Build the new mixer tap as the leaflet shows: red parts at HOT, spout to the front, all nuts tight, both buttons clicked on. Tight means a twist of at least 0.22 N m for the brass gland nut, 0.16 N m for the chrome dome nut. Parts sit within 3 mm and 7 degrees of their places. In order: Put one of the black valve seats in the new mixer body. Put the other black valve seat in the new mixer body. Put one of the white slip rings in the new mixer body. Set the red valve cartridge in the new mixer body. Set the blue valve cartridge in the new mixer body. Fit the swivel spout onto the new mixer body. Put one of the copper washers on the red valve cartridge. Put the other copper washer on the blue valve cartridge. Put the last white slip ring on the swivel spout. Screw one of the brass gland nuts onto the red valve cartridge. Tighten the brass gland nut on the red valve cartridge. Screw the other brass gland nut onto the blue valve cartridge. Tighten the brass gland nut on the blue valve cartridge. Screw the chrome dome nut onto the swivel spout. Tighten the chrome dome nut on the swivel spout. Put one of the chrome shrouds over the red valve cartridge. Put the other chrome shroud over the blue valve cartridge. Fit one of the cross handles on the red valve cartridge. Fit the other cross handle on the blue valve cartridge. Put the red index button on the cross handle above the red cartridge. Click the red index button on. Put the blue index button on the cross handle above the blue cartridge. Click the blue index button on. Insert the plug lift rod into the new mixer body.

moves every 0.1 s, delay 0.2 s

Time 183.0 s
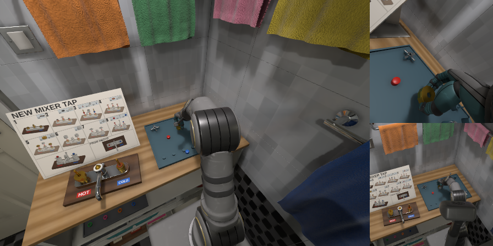C543 R491636387500600500441500581033t513515605i520561605m506561605e519551299

R456478456499455500500
R456478457499455500500
R456478456499456501500
R456477457499456501500
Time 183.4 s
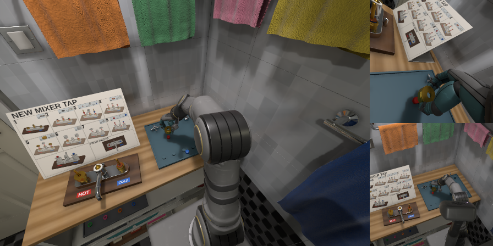C543 R478628374501600500410500543033t513515605i520561605m506561605e519549295

R456477456499456500500
R457478457499455500500
R457478457499455500500
R457478457499455500500
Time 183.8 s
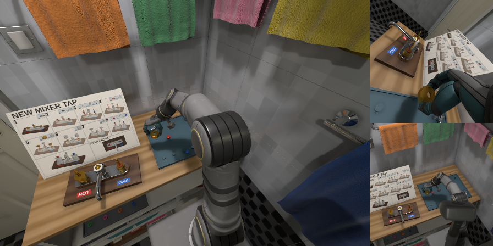C543 R466622361500600500400500502033t513515605i520561605m506561605e518549295

R456478457500456500500
R457480458500457500500
R459483460500460500500
R463488464499465501500
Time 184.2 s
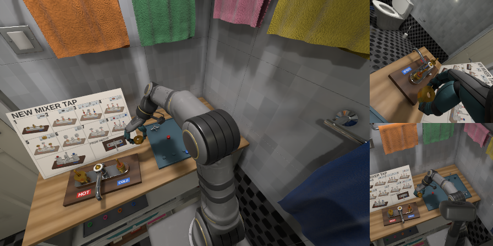C543 R450614345501600500414501449033t513515605i520561605m506561605e512551298

R467495470499473501500
R473503477499482501500
R481509486
R489510493
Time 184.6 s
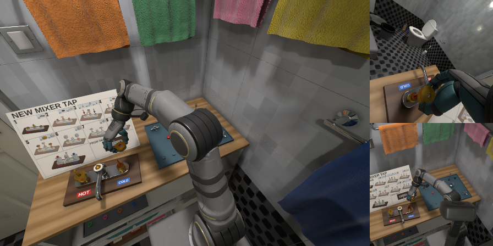C543 R438610334500600500439500421033t513515605i520561605m506561605e506555302

hold
hold
hold
hold
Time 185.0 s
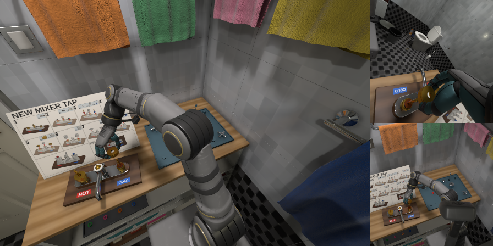C543 R434613331500600500444500417033t513515605i520561605m506561605e504556303

R500499501
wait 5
R501509499
R501519499
R501524499
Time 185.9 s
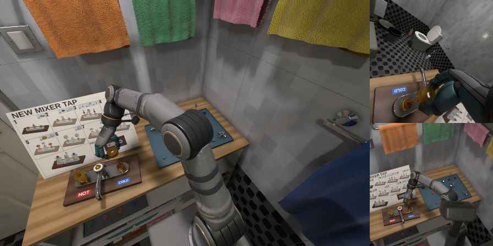C543 R434613331500600500443500418033t513515605i520561605m506561605e504556303

R501523500
R500516500
R501511500
R500508500
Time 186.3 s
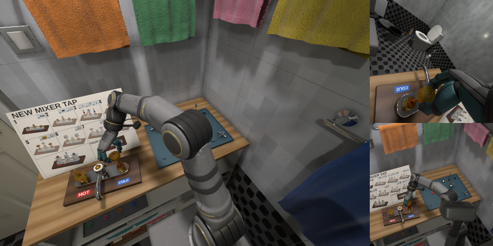C543 R434620331500600500443500418033t513515605i520561605m506561605e504556304

R501508500
R501513500
R501519501
R500525501i500494499m499492497
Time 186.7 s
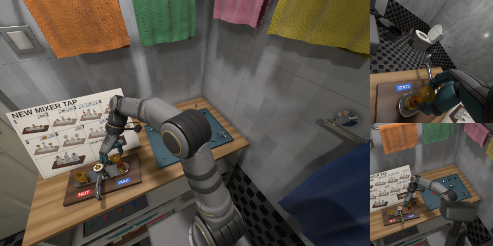C543 R434624331500600500443500418033t513515605i520561605m506561605e503557305

R500527501
R501524500
R501518500
hold
